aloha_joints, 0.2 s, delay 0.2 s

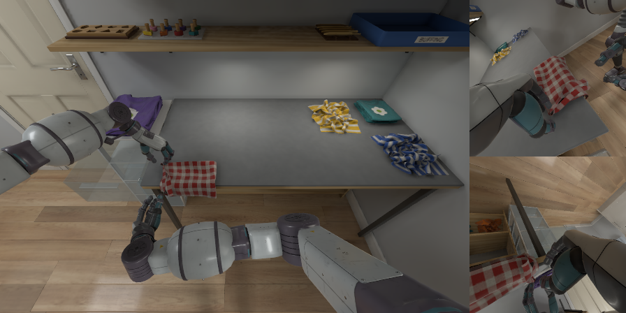R joints 55 1 -97 96 -28 -76 -41, 512 309 830, 100 -9 0, 7 74 -67, 29, tips 21 33 153, 30 82 155, 6 82 155. L joints 74 52 -70 76 104 -69 -75, 705 342 849, -1 8 -100, -2 100 8, 29, tips 21 -33 153, 29 -82 155, 6 -83 154. Torso joints 522. Base. Head 0 49. Camera 162 0 1493, 66 0 -75, 0 -100 0
[1.290, 0.916, -1.216, 1.335, 1.822, -1.206, -1.311, 0.24, 0.021, -0.033, 0.153, 0.029, -0.082, 0.155, 0.006, -0.083, 0.154, 0.962, 0.012, -1.702, 1.675, -0.489, -1.328, -0.721, 0.24, 0.021, 0.033, 0.153, 0.030, 0.082, 0.155, 0.006, 0.082, 0.155, 0.522, 0.000, 0.000, 0.000, -0.001, 0.851]

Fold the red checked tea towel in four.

[1.302, 0.944, -1.214, 1.350, 1.858, -1.208, -1.298, 0.24, 0.021, -0.034, 0.153, 0.029, -0.083, 0.155, 0.006, -0.084, 0.155, 0.955, 0.025, -1.706, 1.697, -0.496, -1.339, -0.722, 0.24, 0.021, 0.033, 0.153, 0.030, 0.083, 0.155, 0.006, 0.083, 0.155, 0.523, 0.000, 0.000, 0.000, -0.003, 0.851]
